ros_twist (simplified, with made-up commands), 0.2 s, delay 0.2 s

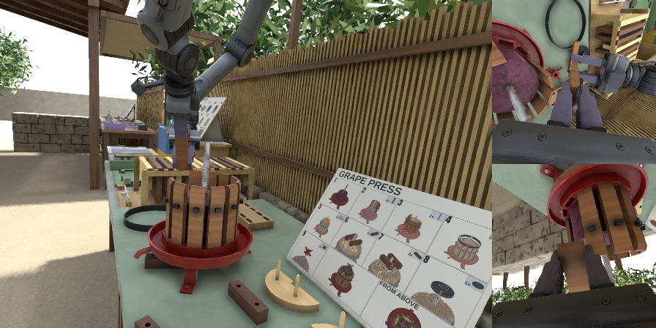R 288 -146 233, -1 77 -64, -100 -1 1, 33. L 290 -54 340, -1 -64 -77, 1 -77 64, 13. Base. Camera 228 695 396, -15 -97 -18, -99 14 9

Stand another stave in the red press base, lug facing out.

right_twist: {linear: {x: 0.000, y: 0.000, z: -0.005}, angular: {x: 0.00, y: 0.00, z: 0.00}}
right_gripper: {position: 0.053}
left_twist: {linear: {x: 0.000, y: 0.000, z: 0.000}, angular: {x: 0.00, y: 0.00, z: 0.00}}
left_gripper: {position: 0.000}
cmd_vel: {linear: {x: 0.000, y: 0.000}, angular: {z: 0.00}}
